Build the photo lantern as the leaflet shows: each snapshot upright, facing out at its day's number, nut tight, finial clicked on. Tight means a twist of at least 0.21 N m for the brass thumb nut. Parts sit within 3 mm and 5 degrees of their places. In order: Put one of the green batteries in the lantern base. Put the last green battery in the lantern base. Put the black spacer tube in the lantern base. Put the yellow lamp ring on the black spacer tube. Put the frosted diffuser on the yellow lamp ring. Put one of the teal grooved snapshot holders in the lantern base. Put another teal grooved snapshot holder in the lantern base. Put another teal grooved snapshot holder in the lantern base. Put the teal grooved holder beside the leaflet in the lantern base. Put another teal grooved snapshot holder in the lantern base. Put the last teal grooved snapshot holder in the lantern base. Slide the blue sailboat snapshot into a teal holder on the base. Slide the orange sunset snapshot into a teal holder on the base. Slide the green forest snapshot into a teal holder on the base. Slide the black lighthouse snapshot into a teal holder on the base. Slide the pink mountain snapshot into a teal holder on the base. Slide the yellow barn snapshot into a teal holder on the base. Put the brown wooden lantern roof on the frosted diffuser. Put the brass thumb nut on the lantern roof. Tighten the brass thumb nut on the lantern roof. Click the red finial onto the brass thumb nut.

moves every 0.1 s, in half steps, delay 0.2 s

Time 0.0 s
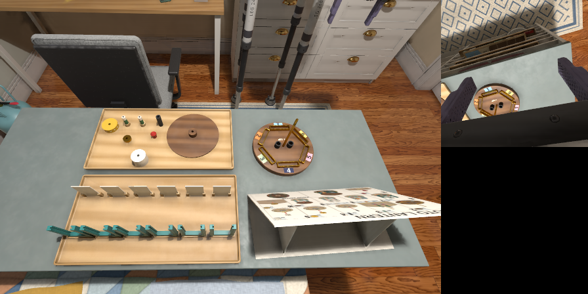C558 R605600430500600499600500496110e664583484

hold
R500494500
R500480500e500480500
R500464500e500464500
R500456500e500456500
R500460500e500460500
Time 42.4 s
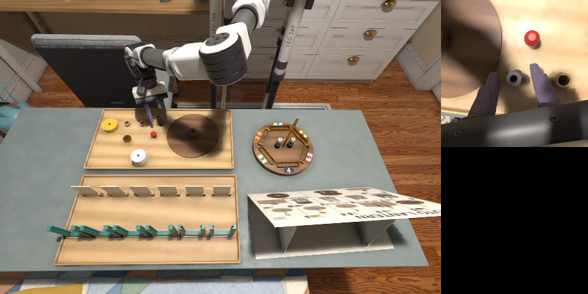C558 R445668379513591460405500469041e504578352

R502500499500500500460
hold
R500500500
hold
hold
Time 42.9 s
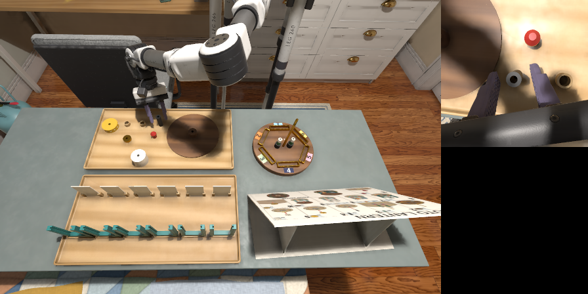C558 R445668378513591460405500469041e504579352

hold
hold
hold
R500490500
R500480500
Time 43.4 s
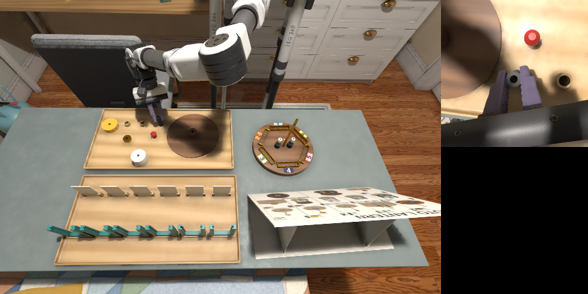C558 R445668378513591460405500469016e504579352

R500470500
R502462499
R514450493500496500500
R530440484500490500500
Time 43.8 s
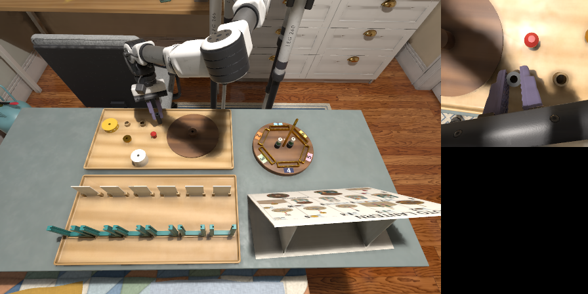C558 R445664378513591460405500469016e505577352

R559444469500482500500
R585452453500476500500
R599458446500474500500
R603460445499474498500
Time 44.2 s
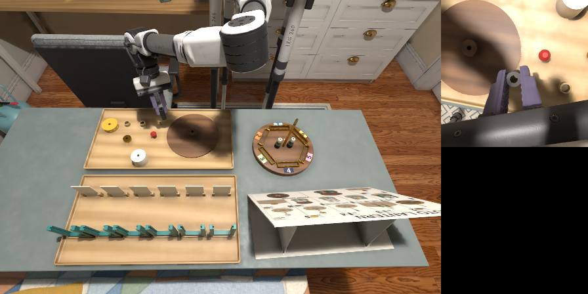C558 R454652374516591461408500460016e514569352

R604460446499474498500
R605460450499474498500
R607460456500474500500
R609460461500472500500e625498543
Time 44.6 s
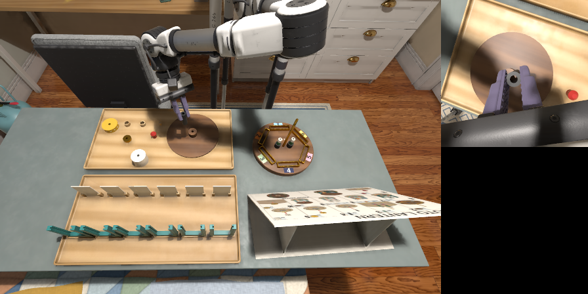C558 R476643362523591465417500444016e540561354

R610458468499472498500e624516546
R612458473499474498500e616506559
R615458481499474498500
R615458489500474500500
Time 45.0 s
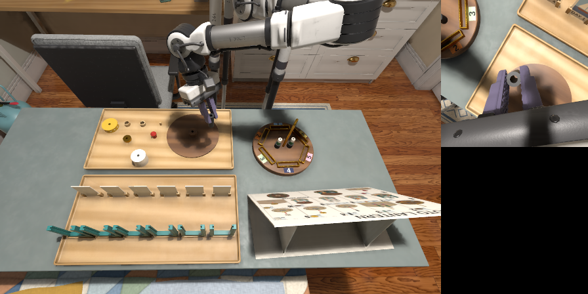C558 R499634355530591470430499428016e567559364

R614460498502474499500
R617460504501474497500
R615460506499474498500
R610462510500474500500
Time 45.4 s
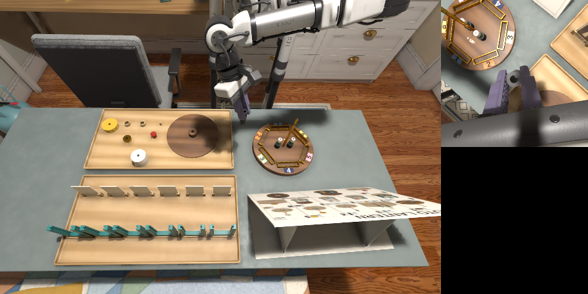C558 R524626353535591477445500417016e589556382

R602464511500476500500e553502597
R593470510499478498500e542506585
R580480509499482498500
R567494507500484500500
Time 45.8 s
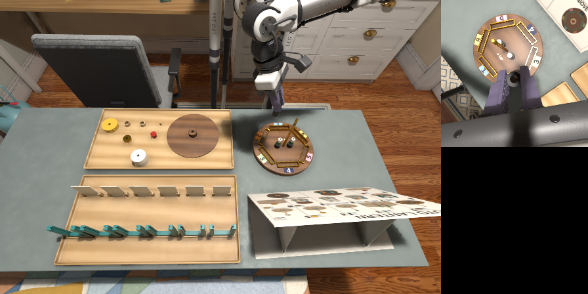C558 R547618355538591483461499408016e603555405

R544516503502488499500
R520532501
R506526500499498498500
hold
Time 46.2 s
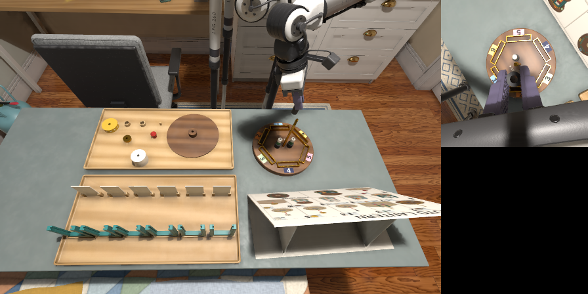C558 R559618356540591488471500404016e608557417

hold
hold
hold
R509504497
R519506495
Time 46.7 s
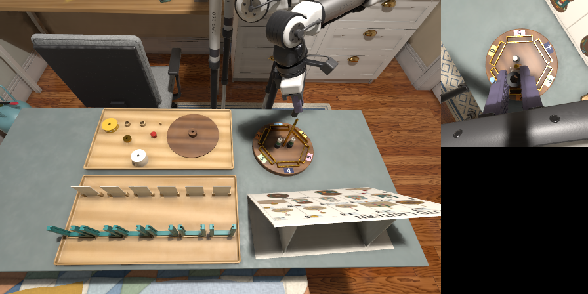C558 R560621356541591488471500404016e609558416

R518510496
R510512498
R504510499
R502508499
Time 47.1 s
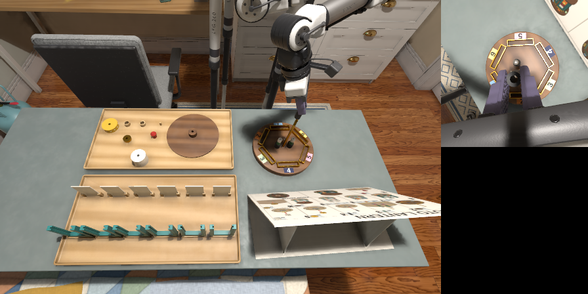C558 R563622355540591488471500404016e610559418

R500510500
R500512500
hold
hold
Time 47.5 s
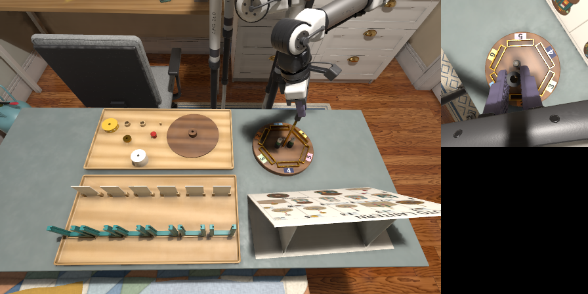C558 R563624355541591488471500404016e610560418

hold
R500518500
R500540500
R500560500
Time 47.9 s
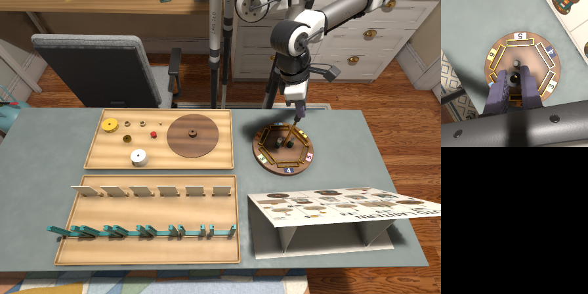C558 R563625355541591487471500404016e610560418

R500570500
R498576501
R500576500
R500576500
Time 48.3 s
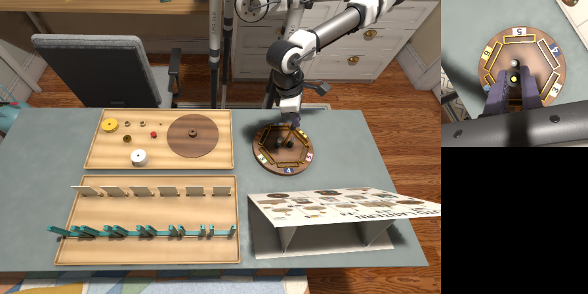C558 R563638355541591488471500404016e611565415

R500574500
R498566501
R498556501
R500544500
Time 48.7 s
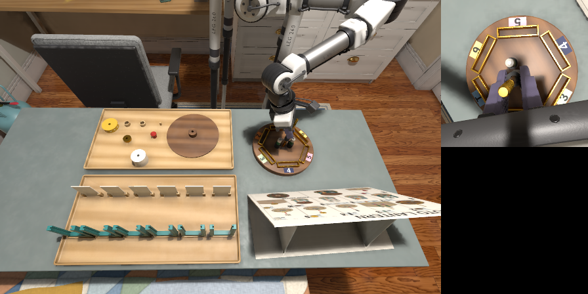C558 R563654355541591488471500404016e611574411

R500534500
R500522500
R500512500
R500506500
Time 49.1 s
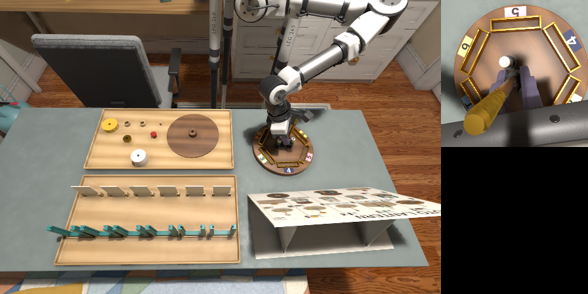C558 R563663355541591488471500404016e611579408

hold
hold
R500500500
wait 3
R500500500500500500515
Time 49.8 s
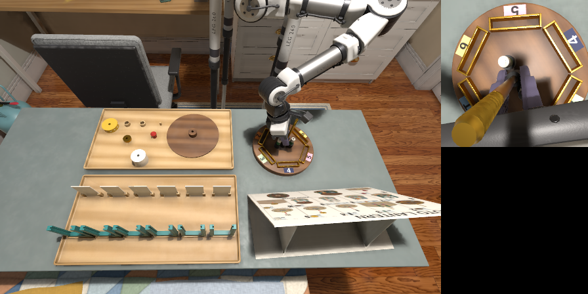C558 R563664355540591488471500404016e611580408

R500500500500500500514
hold
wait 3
R500498500
R500492500
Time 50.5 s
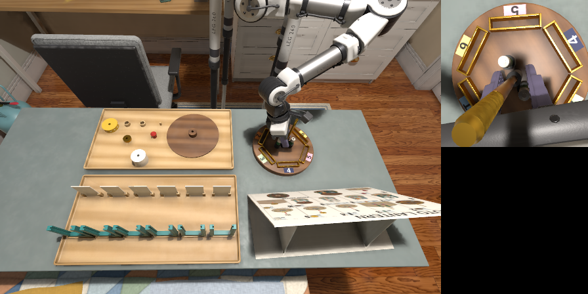C558 R563664355540591488471500404030e611580408

R500482500
R500470500
R492462501503504501503
R474452503505512502500
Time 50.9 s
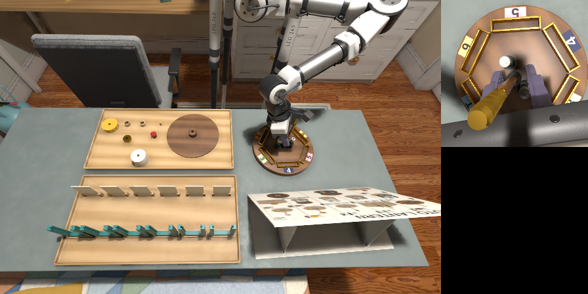C558 R563661355540591487471500404030e611579409

R445456508508524505506
R412476509514536508500
R389498511516544509504
R379506513517548511500
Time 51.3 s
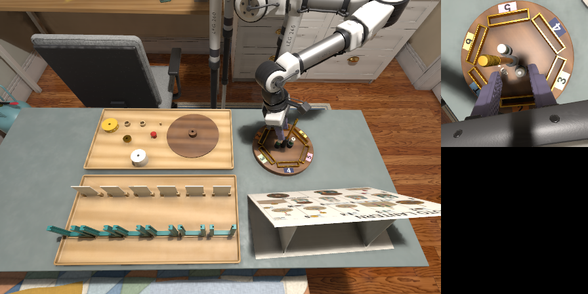C558 R555652356536592487459503409036e610574408

R376506516515550511503
R376504516512550510500
R375504514511550511504
R375504514509550512500
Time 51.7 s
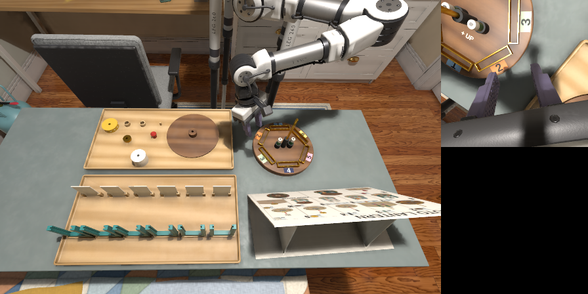C558 R529653359525596487430508430043e602577390

R375506514509552512504
R377504514506552511500
R377504514504552511504
R375504514502550510500
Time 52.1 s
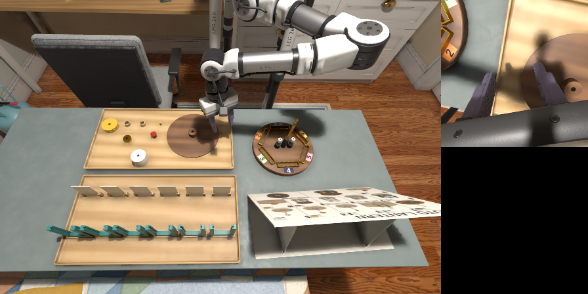C558 R502654362513598486408506461051e587581372

R377504514502550510504
R377504514500552511500
R377504514498552511504
R375502514495552510500
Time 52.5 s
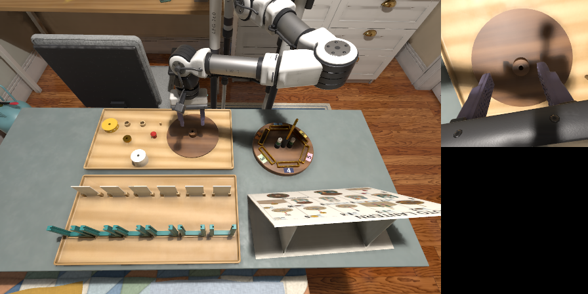C558 R476655365500599485400500498059e567584358

R375502514495552510504
R377502514493552511500
R377504514492550512504
R377502514489550511500
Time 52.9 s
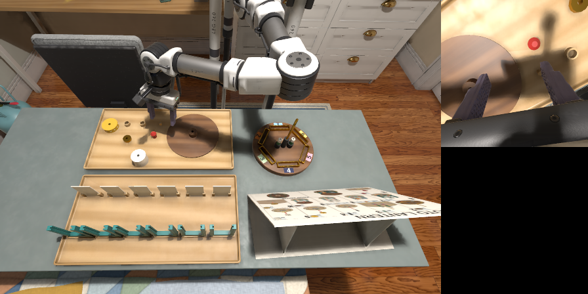C558 R449656369488598485407494536067e545587351

R377502514488550509503
R376502512486550509500
R380502511485548510504
R388502510485544510500
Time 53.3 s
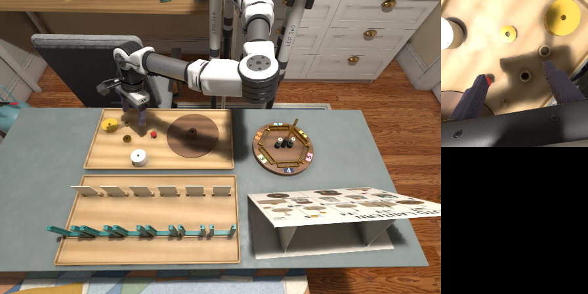C558 R423656372476596484427493568074e524588349

R401508509486540509500
R424526507486534509500
R450540504488526507500
R476546498
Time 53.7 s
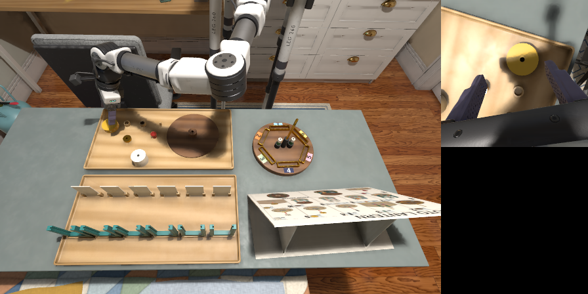C558 R400658375465592484453497588078e506589351

R494538496498504501503
R501524497
hold
hold
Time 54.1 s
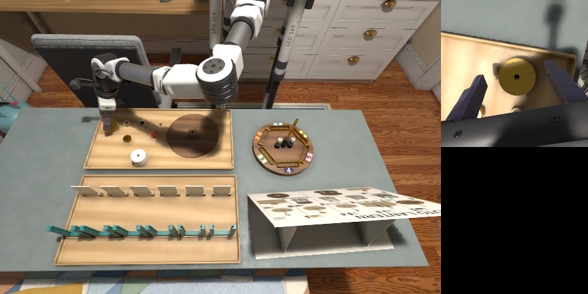C558 R396666375462591483461500592078e501594353

hold
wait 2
R503518501
R505536502
R503542503
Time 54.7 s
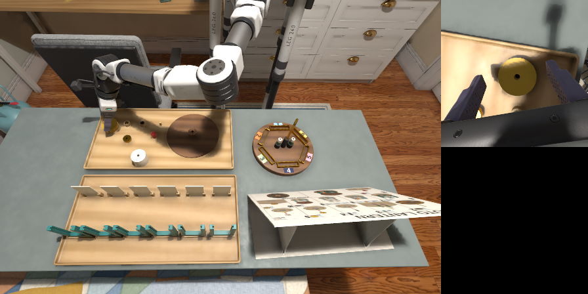C558 R396666375462591483461500592081e501595353

R501534502
R500518500
hold
hold
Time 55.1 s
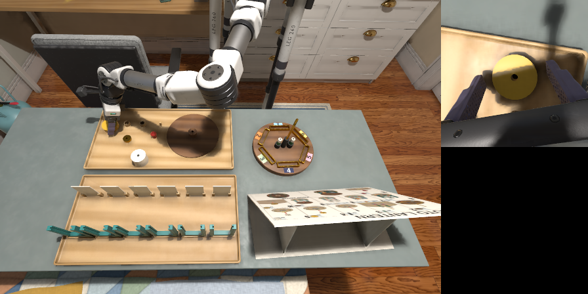C558 R396674375462591483461500592081e501599353

R500500500500500500460
R500500500500500500460
R500500500500500500460
hold
R500500500500500500460
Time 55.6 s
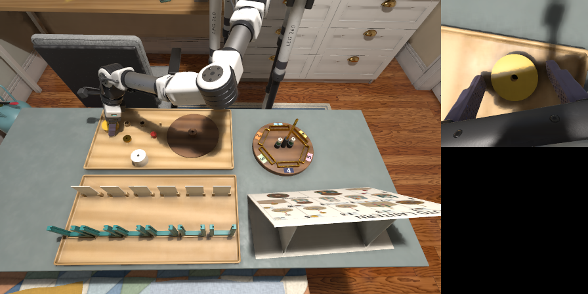C558 R396675375462591483461500592074e501599353

R500500500500500500490
R500500500500500500490
R500500500500500500490
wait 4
R500492500
R500482500
R500470500
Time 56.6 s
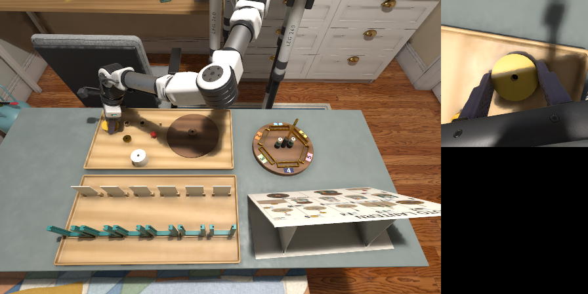C558 R397675375462591483461500592056e501599353

R502460499
R508442499500502500500
R518428497500506500500
R550428492500510500500
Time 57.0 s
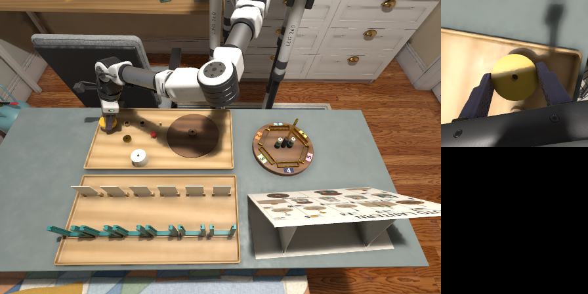C558 R397667375462591483461500592056e502596353

R585438488500512500500
R608454485500512500500
R618468484502514499500
R622476484502514499500
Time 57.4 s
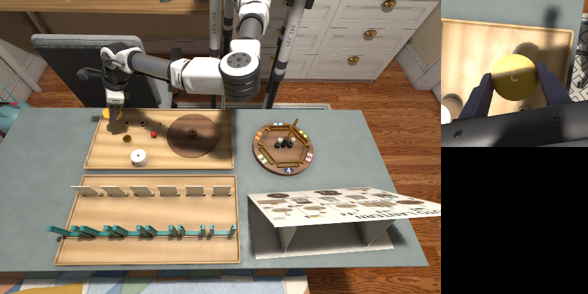C558 R410653373460591486467501595056e514588350

R622476484500514500500
R622476484500514500500
R622476484502514499500
R624476484502514499500
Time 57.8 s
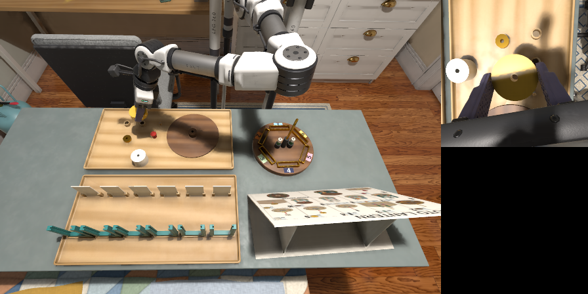C558 R435647370459590490477501597056e542583350

R624476484502514499500
R624476484500514500500
R622476484500514500500
R622476482502514499500
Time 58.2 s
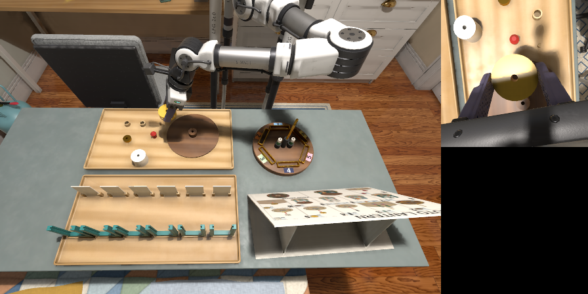C558 R462642367458591494487500599056e573579362

R622476482502514499500
R624476484500514500500
R624474484500514500500
R623474482502514499500
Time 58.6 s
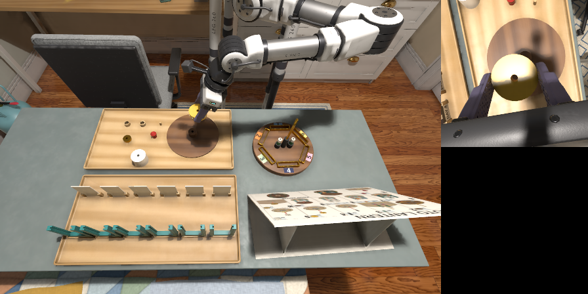C558 R487637363458591498497500600056e598579384

R623476482502514499500
R623476482500514500500
R624476484500514500500
R624476484500512500500
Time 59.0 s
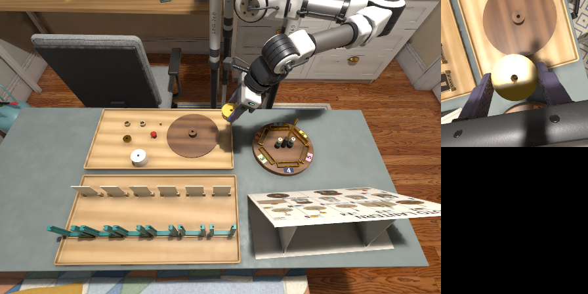C558 R514632360458591503507500600056e611582408

R623476482500512500500
R623476482502514499500
R620476483501514497500
R611478484499512498500
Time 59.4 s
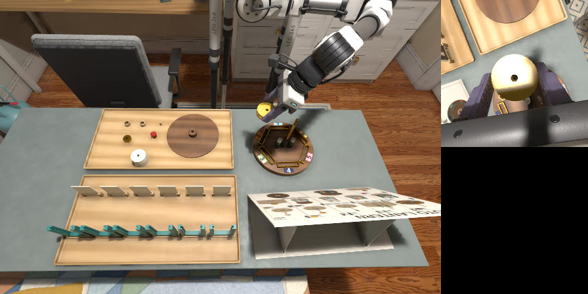C558 R540626357458590506516501599056e616585425

R601482486500512500500
R589492486500510500500
R574504487500508500500
R548522493
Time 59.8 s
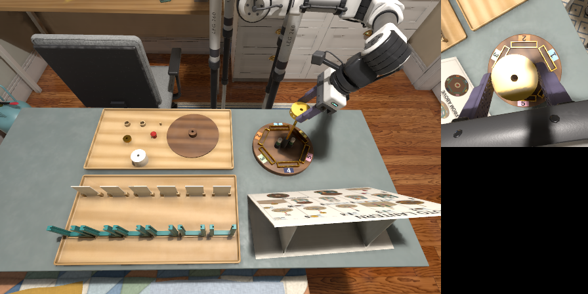C558 R562622354459591510525500597056e617586431

R522534496502504499500
R507526497
R502512499499500498500
hold
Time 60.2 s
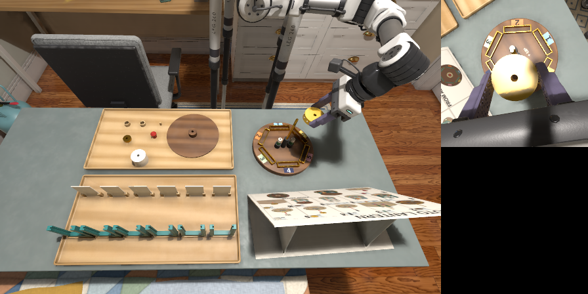C558 R571627353459590513529500596056e617588432

R500500500
hold
hold
R483502506
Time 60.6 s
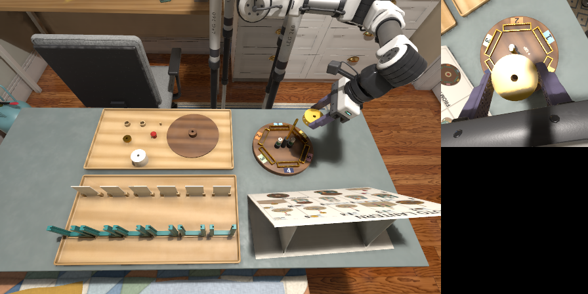C558 R571627353460591512528500596056e617589432

R466502511
R460502513497500499500
R466504511
R476508509
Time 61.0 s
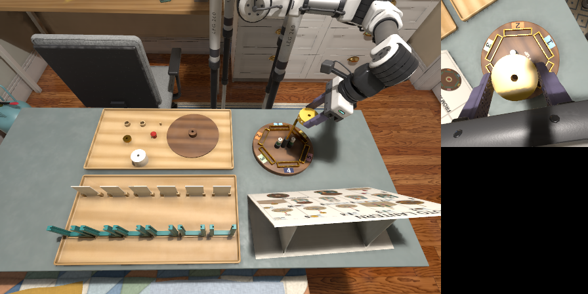C558 R566628354460591512528500596056e617589432

R484512504500500500500
R492510501
R498508501
R501508502
